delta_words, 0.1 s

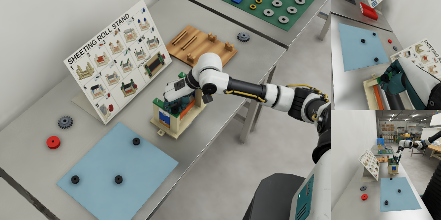R 32 1083 757, 0 100 0, -100 0 -8, 9, tips 15 32 123, 15 67 125, 7 44 64, -10 41 57, -21 40 52. Base. Camera 1233, 0 82 57, 100 0 0

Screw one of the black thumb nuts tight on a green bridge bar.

R up 1 cw 27 close 9t502518494i503480494m500501498r500500500l500501499
